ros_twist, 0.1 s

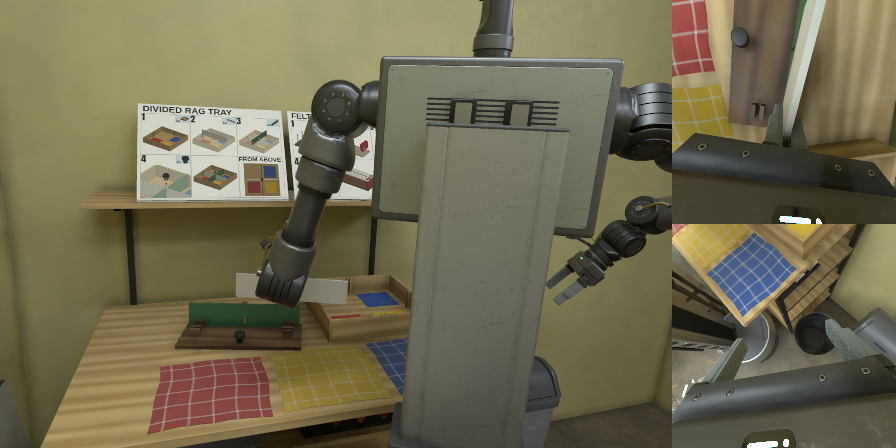R 425 -256 208, 2 65 -76, 100 -3 0, 110. L 363 487 126, -5 27 -96, 97 23 2, 5. Base. Camera -790 65 614, 95 22 -22, 23 -97 4

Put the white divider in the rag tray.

right_twist: {linear: {x: 0.000, y: 0.000, z: 0.000}, angular: {x: 0.00, y: 0.00, z: 0.00}}
right_gripper: {position: 0.110}
left_twist: {linear: {x: 0.137, y: -0.185, z: -0.018}, angular: {x: 0.03, y: -0.05, z: -0.14}}
left_gripper: {position: 0.000}
cmd_vel: {linear: {x: 0.000, y: 0.000}, angular: {z: 0.00}}
